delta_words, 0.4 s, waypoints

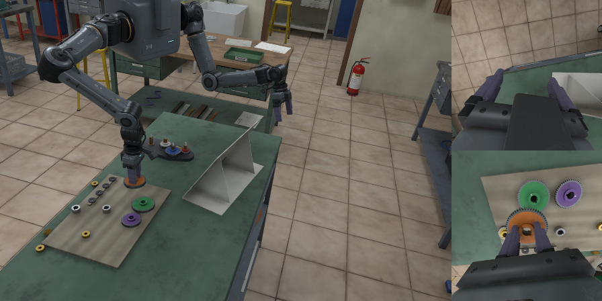R -285 908 1180, 0 100 -1, -20 -1 -98, 31. L 350 804 1610, 27 94 -21, -61 0 -79, 94. Base. Camera 1031, 4 54 84, 100 -8 0

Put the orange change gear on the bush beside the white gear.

R right 10 up 1 away 123 ccw 30 close 31 L right 0 B500500500
